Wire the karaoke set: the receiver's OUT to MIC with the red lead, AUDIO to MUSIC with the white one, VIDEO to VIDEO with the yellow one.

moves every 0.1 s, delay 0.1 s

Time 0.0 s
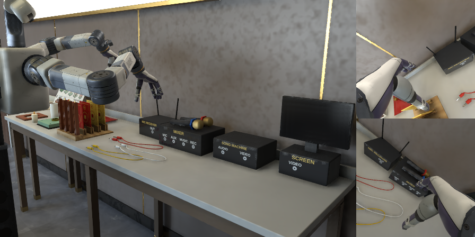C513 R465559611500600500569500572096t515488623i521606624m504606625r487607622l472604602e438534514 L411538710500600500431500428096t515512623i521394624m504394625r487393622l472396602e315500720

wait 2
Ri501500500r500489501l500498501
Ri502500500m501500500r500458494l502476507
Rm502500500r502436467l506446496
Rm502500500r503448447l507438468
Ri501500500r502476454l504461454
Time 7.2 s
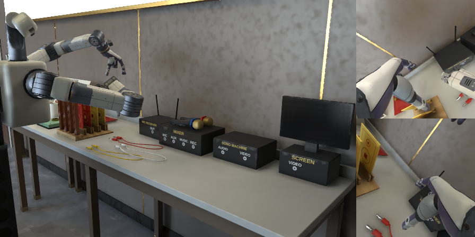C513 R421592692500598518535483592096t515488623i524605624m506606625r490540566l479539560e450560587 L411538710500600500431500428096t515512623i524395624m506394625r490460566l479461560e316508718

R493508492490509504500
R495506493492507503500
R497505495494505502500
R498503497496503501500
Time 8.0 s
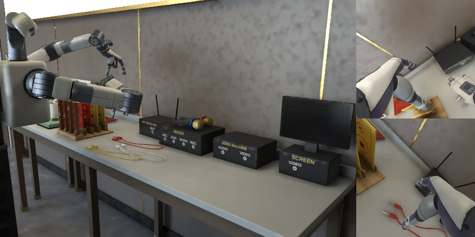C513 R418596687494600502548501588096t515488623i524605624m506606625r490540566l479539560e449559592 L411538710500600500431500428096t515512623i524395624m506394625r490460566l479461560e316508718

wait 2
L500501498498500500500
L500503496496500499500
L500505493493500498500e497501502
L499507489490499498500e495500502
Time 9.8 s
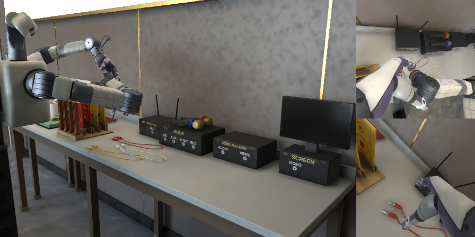C513 R418595687494600502548501588096t515488623i524605624m506606625r490540566l479539560e449559591 L409534675526539412445430453096t515512623i524395624m506394625r490460566l479461560e302515723

L501463491452483505500e484511505
L503458499450482506500e484509504
L506456509448481508500e485507503
L508456519446480510500e485508503
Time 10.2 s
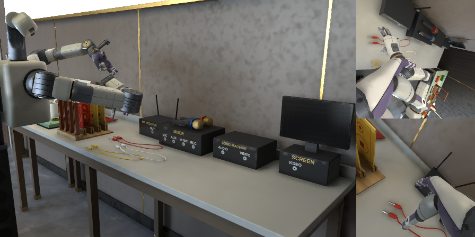C513 R418596687494600502548501588096t515488623i524605624m506606625r490540566l479539560e449559591 L411516673548479415458409498096t515512623i524395624m506394625r490460566l479461560e295518725

L511459529445480512500e487508503
L512464538443480513500e488506502
L513470546441479514500e490504501
L512480551441480516500e491504501
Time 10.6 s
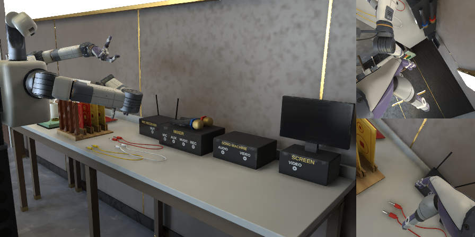C513 R418596687494600502548501588096t515488623i524605624m506606625r490540566l479539560e449559591 L416498687573441466465425556096t515512623i524395624m506394625r490460566l479461560e291520726

L511490554440481517500e493504501
L509502554441482517500e495501500
L505514550443482516500
L502522545443483517500
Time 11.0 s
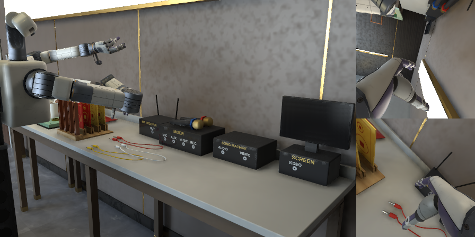C513 R418596687494600502548501588096t515488623i524605624m506606625r490540566l479539560e449559591 L421495708586456526459471587096t515512623i524395624m506394625r490460566l479461560e289520726

L498529537445484517500
L495534529448485517500e498500500
L491537520452486516500e497504501
L489539513455486516500
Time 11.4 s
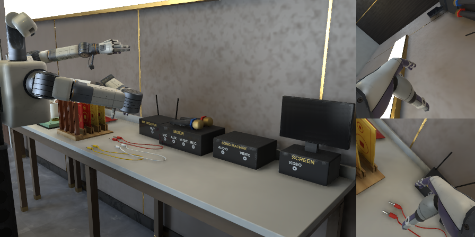C513 R418595687494600502548501588096t515488623i524605624m506606625r490540566l479539560e449559591 L420511727578520560437531571096t515512623i524395624m506394625r490460566l479461560e287521726

L487537507459487515500
L486535501462488514500
R500500500 L485532497466489514500
L485528494470490514500
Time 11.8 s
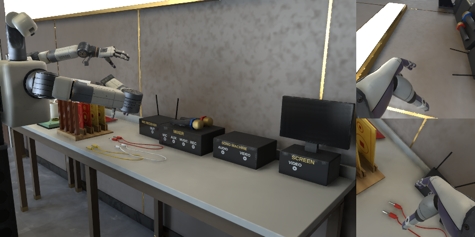C513 R418596687494600502548501588096t515488623i524605624m506606625r490540566l479539560e449559591 L413528729559567546419547535096t515512623i524395624m506394625r490460566l479461560e286522726

L486523492474491512500
L487519491478493510500
L489516491482494509500
L491512493486495508500
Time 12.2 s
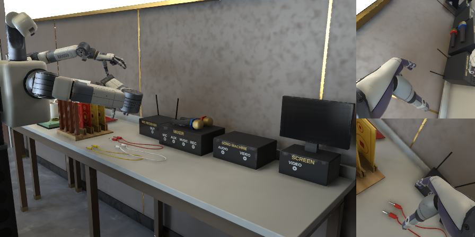C513 R418596687494600502548501588096t515488623i524605624m506606625r490540566l479539560e449559592 L407538725542588524409541509096t515512623i524395624m506394625r490460566l479461560e285522726

L493508494490497506500
L496504496494498503500e499496499
L498502498
hold
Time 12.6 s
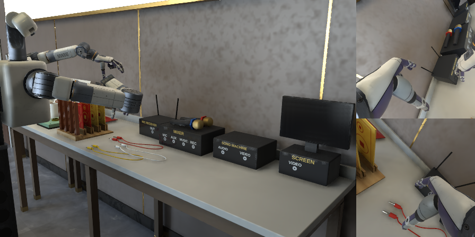C513 R418596687494600502548501588096t515488623i524605624m506606625r490540566l479539560e449559592 L404541722535593515406535500096t515512623i524395624m506394625r490460566l479461560e285521726

hold
R501505500t500502501i500497501m500498500 L513507496500501500500t500498501i500503501m500502500
R502511499t500512501i500485501m500488500 L526515490501503499500t500488501i500515501m500512500
R504520498t500511501e500506495 L538522485502504499500t500489501
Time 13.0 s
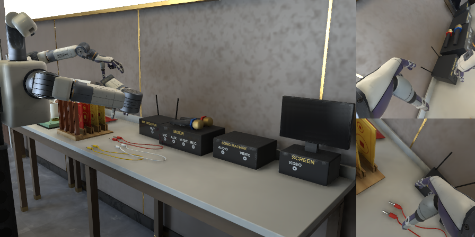C513 R418597687494600502548501588096t515489623i524604625m506605625r490540566l479539560e449560591 L407543721535593514406535501096t515511623i524396625m506395625r490460566l479461560e289522726

R505525498500501500500t500514501i500489500m500488500 L543523483502505498500t500486501i500511500m500512500
R504527498t500512500i500490500m500488500 L545524482502505498500t500488500i500510500m500512500
R503526498t500512500i500489500m500488500 L544525481502505498500t500488500i500511500m500512500e542508495
R503523498t500512500i500489500m500488500 L544525482502505498500t500488500i500511500m500512500e540508493
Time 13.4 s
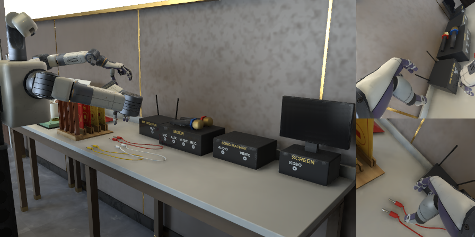C513 R420607686494600502549501587066t515506625i524586626m506589625r490540566l479539560e448564589 L425553714538592514407537508066t515494625i524414626m506412625r490460566l479461560e306525725

R502521498t500511500i500489500m500488500 L544525482502505498500t500489500i500511500m500512500
R501520499t500510500i500488500m500488500 L545525482502505498500t500490500i500512500m500512500
R501519500t500509500i500489500m500488500 L544525482502505498500t500491500i500513500m500512500
R501516500t500509500i500494500m500495500 L540522484502504498500t500491500i500513500m500512500
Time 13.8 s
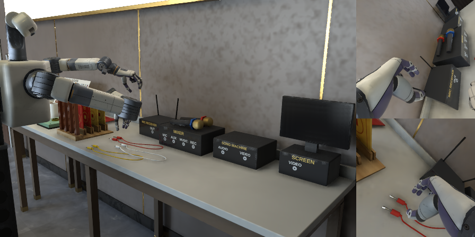C513 R420615686495600502549501587039t515519625i524572626m506574625r490540566l479539560e447568587 L443563706541590513409539515039t515481625i524428626m506426625r490460566l479461560e323531721

R500513499t500503500i500496500m500495500 L533518487501503498500t500490500i500507500m500511500
R500508499t500504500m500497500 L519510492501502498500t500489500i500505500m500505500e518503491
Rt500503499i500497499m500497499l500500499 Lt500496500m500504500e506500497
Rt501513497i499494498m500494498r500501498l500500498 Lt500496500
